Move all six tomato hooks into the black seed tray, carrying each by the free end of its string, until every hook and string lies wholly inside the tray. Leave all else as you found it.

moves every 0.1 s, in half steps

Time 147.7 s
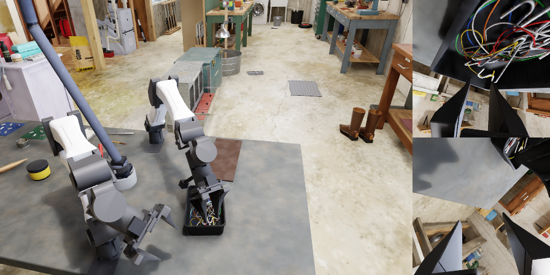C530 R476639360577564494548448570075 L503657396529578445589500546036

L481474536500500500500
L482466534
L488466524
L494470511
hold
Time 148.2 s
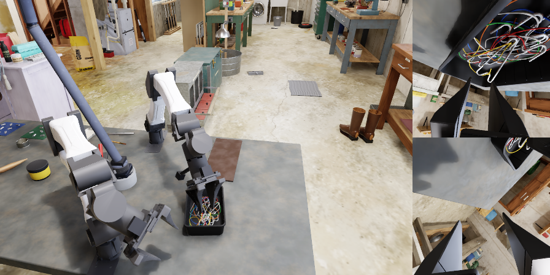C530 R476639360577564494548448570075 L500654402528579446589500546036

hold
hold
L494504501
L490524500498498499500
L491534498500498500500
L498528490
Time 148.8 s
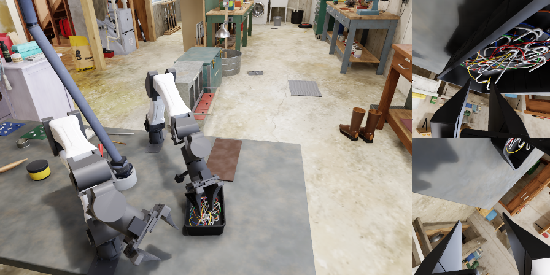C530 R476639360577564494548448570075 L499658403528579446589500546036

L506520484
L509514479
L509506476
L508496478
L511490481
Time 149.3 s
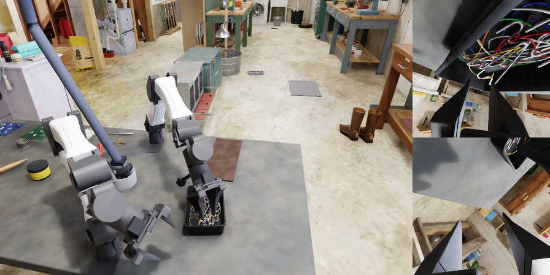C530 R476639360577564494548448570075 L501658398529579445589500546036

L512488479
L508492484
hold
L496504507502500501500
L489500522500500500500
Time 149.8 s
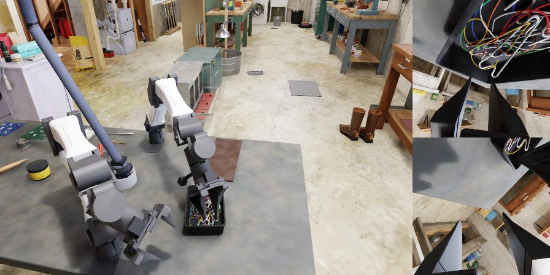C530 R476639360577564494548448570075 L503654395529578445589500547036

L481490536
L481470539
L488462524
hold
hold
